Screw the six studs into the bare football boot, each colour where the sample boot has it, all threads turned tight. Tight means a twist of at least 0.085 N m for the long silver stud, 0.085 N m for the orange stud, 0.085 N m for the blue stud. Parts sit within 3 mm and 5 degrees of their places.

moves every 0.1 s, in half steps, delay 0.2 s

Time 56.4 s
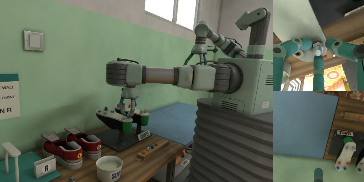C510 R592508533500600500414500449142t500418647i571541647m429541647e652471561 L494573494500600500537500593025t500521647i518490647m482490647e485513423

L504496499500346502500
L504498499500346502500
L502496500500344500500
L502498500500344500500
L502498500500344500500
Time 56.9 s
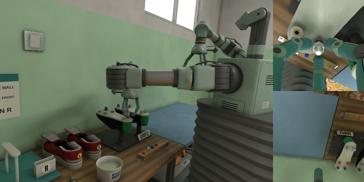C510 R592508533500600500414500449142t500418647i571541647m429541647e652471561 L494572494500600500431500572025t500521647i518490647m482490647e485517424

L502498500500344500500
L504496499500344500500
L504496499500344500500
L504496499500346500500
L504498499500346500500
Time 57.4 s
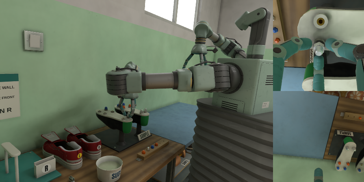C510 R592508533500600500414500449142t500418647i571541647m429541647e652471561 L494572494500600500401500487025t500521647i518490647m482490647e485522424

L502498500500346500500
L502498500500344500500
L502496500500352500500
L502496500500390500500
L502496500500436500500
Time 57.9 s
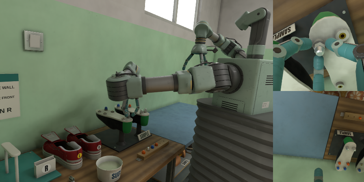C510 R592508533500600500414500449142t500418647i571541647m429541647e652471561 L494572494500600500460500408025t500521647i518490647m482490647e486527425

hold
hold
hold
hold
L504498497500506500500t500495500i495503500m505502500
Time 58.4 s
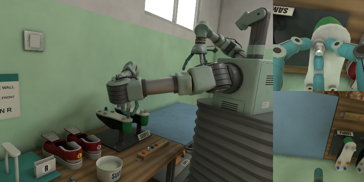C510 R592508533500600500414500449142t500418647i571541647m429541647e652471561 L494572494500600500497500400025t500521647i518490647m482490647e487529425

L504498497500514500500m505503500
L504498497500528500500t500495500i495503500m505503500
L504496499500546500500t500495500i494503500m505503500
L504496499500580500500t500495500i494503499m501501499
L504496499500614500500t500499500i496502499
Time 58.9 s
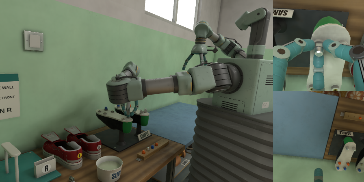C510 R592508533500600500414500449142t500418647i571541647m429541647e652471561 L494572494500600500481500402014t500515647i512493648m486493648e486528425

L504498499500640500500t500496497i495504496m508503496
L502498500500652500500t500492495i492506494m513505494
L502498500500658500500i491506494m513506494
L504496499500660500500t500490496i490506494m513506494
L504496499502660500500t500490495i488507493m513507493
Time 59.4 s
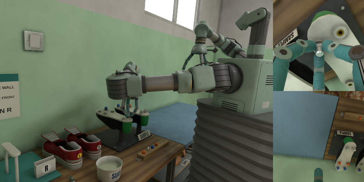C510 R592508533500600500414500449142t500418647i571541647m429541647e652471561 L494573494501600500415500447012t500515646i511494647m487493647e486523424

L504496499502660500500t500489495
L504496499502660500500
L504496499500660500500
L504496499500660500500i487507493
L504496499500660500500
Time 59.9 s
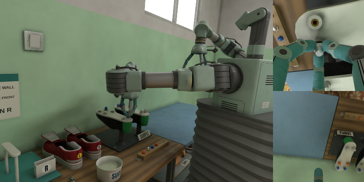C510 R592508532500600500414500449142t500418647i571541647m429541647e652471561 L494573494500600500413500549011t500515647i511494647m488493647e485518424

L506496499500660500500
L506496499500660500500
L506496499500660500500
L506496499500660500500
L506496497500660500500
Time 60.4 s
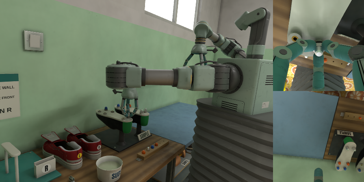C510 R592508533500600500414500449142t500418647i571541647m429541647e653471561 L493573494500600500501500600011t500514646i512494647m488493647e485514424

L506496497500660498500
L506496497500662498500m511509493
L506496497500660498500
L504496499500660500500
L506496499500660500500
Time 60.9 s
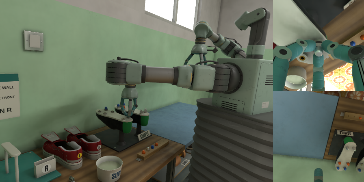C510 R592508533500600500414500449142t500418647i571541647m429541647e653471561 L493573494500600500588500547011t500514646i511494647m488493647e485510423

L506496499500660500500
L506496497500654500500
L504496497500614500500
hold
L504496497
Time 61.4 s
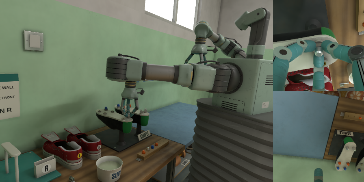C510 R592508533500600500414500449142t500418647i571541647m429541647e653471561 L493573494500600501587500450011t500514646i511493647m488493647e485507424

hold
hold
hold
L504496497498492500500t500493496i490507494m509506495
L504496497498478500500t500497499i497502498m503502499
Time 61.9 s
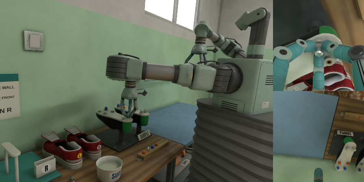C510 R592508533500600500414500449142t500418647i571541647m429541647e652471561 L493573494500600501580501439011t500514646i511493647m488493647e485507423

L504496497500438500500t500501500i501500500m499500500
L504496497500398500500t500502500i502499500m498499500
L504496497500366500500t500503500i502498500m497499500
L504498497500350500500t500504500i503497500m496499500
L504498497500344500500t500504500i505496499m496498499e501510504
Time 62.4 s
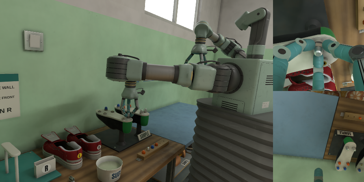C510 R592508532500600500414500449142t500418647i571541647m429541647e652471561 L494573494500600500598500478017t500516647i514493647m485491647e485508424

L504498497500342500500
L502496500500342500500i503498499m499499500
L502496500500342500500t500501500i501500500
L504496499500342500500i499501500
L504498499500342500500
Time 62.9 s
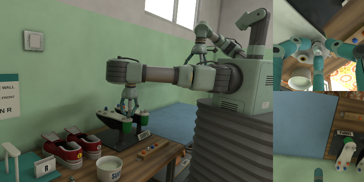C510 R592508533500600500414500449142t500418647i571541647m429541647e652471561 L494573494500600500560500580026t500520647i519489646m482490647e485511423

L504498499500342500500
L504496499498342500500
L504496499498342500500
L504496499498342500500
L504496499500342502500
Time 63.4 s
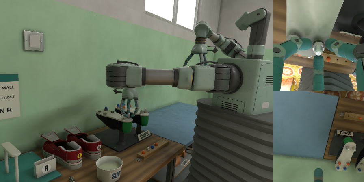C510 R592508533500600500414500449142t500418647i571541647m429541647e652471561 L494573494500600500460500591025t500521647i518490646m482490647e485515424

L502496500500342502500
L502498500500342502500
L502498500500342500500
L502498500500342500500
L504496499500342500500
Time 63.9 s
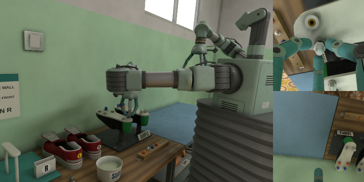C510 R592508533500600500414500449142t500418647i571541647m429541647e652471561 L494573494500600500402500521025t500521647i518490646m482490647e485519424

L502496500500342500500
L504496499500342500500
L502498500500342500500
L502498500500342500500
L502498500500342500500
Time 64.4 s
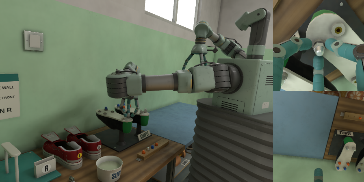C510 R592508533500600500414500449142t500418647i571541647m429541647e652471561 L494573494500600500442500418025t500521647i518490646m482490647e486524424

L502496500500350500500
L502496500500390500500
L504496499500436500500
L504498497
L504498497500490500500
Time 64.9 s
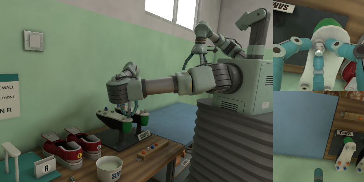C510 R592508533500600500414500449142t500418647i571541647m429541647e652471561 L494573494500600500514500401025t500521647i518490646m482490647e486529425

hold
hold
L502496500
Lt500496500i497502500m504503500
L502496500500506500500t500495500i496502500m505503500
L502496500500514500500t500495500i496502500m505503500
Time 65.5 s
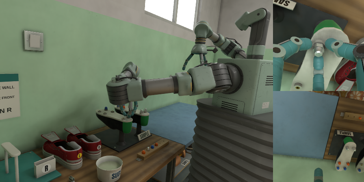C510 R592508533500600500414500449142t500418647i571541647m429541647e652471561 L494573494500600500519500402024t500520647i517490646m483490647e487529425

L502496500500528500500t500495500i496502500m506503499
L504496499500546500500t500495500i496502500m501501499
L504496499500582500500t500500499i496502500m501500499
L504498499500618502500t500498499i498501499m504502498
L504498499500644502500t500494497i495504497m510504496
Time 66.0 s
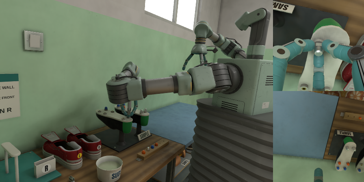C510 R592508533500600500414500449142t500418647i571541647m429541647e652471561 L494573494501600500497500400014t500515647i512492647m486493647e486528425

L504498499500656500500t500491496i493506495m512506494
L504496499500660500500t500491496i492506495m512506494
L504496499500662500500t500490495i491506494m513507493
L504496499500664500500t500489495i490507494m514507493
L504496499500664500500m513507493
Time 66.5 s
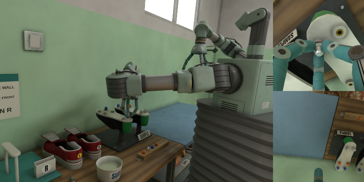C510 R592508533500600500414500449142t500418647i571541647m429541647e652471561 L494573494500600500409500459012t500514646i511493646m488494646e485522424

L504496497500664500500
L504496497500664500500i489506494
L504496497500664500500
L504496497500664500500
L504496497500662500500
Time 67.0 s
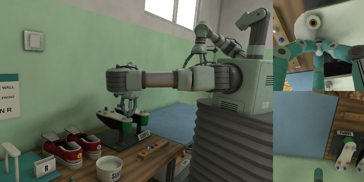C510 R592508533500600500414500449142t500418647i571541647m429541647e653471561 L493573494500600500415500553011t500514647i512493646m488493646e485517424

L504496497500662500500
L504496497500664500500
L504496497500664500500
L504496497500664500500
L504496497500664500500
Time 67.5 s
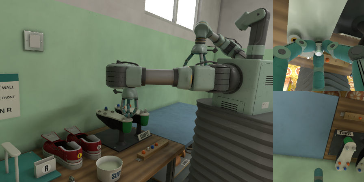C510 R592508533500600500414500449142t500418647i571541647m429541647e653471561 L493573494500600500519500598011t500514647i512493646m488493646e485513423

L504496499500664500500
L504496499500664500500i489507493m511508493
L504496499500664500500
L504496499500664500500
L504496499500664500500
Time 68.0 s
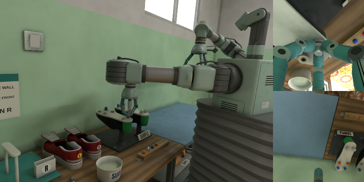C510 R592508533500600500414500449142t500418647i571541647m429541647e653471561 L493573494500600500596500529011t500514646i512493646m488493646e485510423

L504496499500656500500
L504496499500614500500
L504496499500568500500
Lt500492496i491507495m510508495
Lt500493497i493506496m508507496
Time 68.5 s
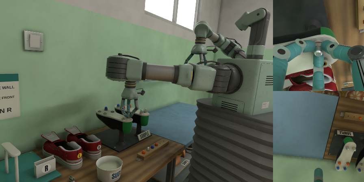C510 R592508533500600500414500449142t500418647i571541647m429541647e652471561 L493573494500600500587500450011t500513646i512493646m488493647e485507424

Li492506495m509507495
Li493506496m509507495
L504496497500498500500t500495498i495505497m507505497
L504496497500492500500t500498499i498502499m502502499
L504496497500478500500t500501500i501500500m499500500
L504498497500440500500t500502500i502499500m498499500
